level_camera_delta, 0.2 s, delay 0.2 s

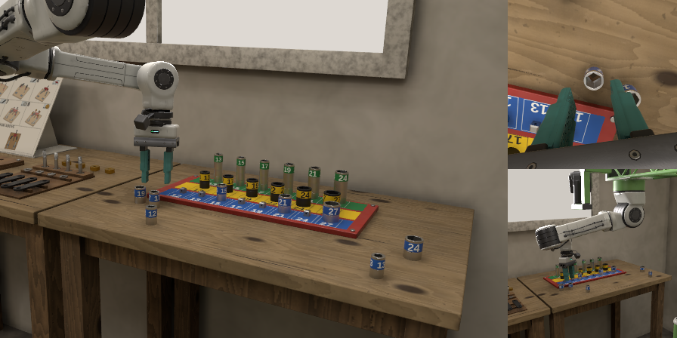R -212 299 1107, 0 100 -9, -100 0 1, 40. Base. Camera 356, 1 24 97, 100 -4 0

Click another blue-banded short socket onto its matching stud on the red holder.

R497542492510500500500
